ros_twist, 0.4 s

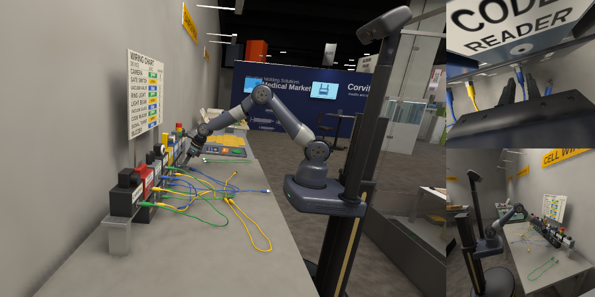R 706 -110 60, 45 0 -89, 1 -100 0, 24. Base. Camera 505 1039 474, 0 -97 -26, -100 -2 9

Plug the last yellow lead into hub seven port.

twist: {linear: {x: -0.112, y: 0.084, z: 0.118}, angular: {x: 0.00, y: -0.03, z: -0.45}}
gripper: {position: 0.030}
cmd_vel: {linear: {x: 0.000, y: 0.000}, angular: {z: 0.000}}
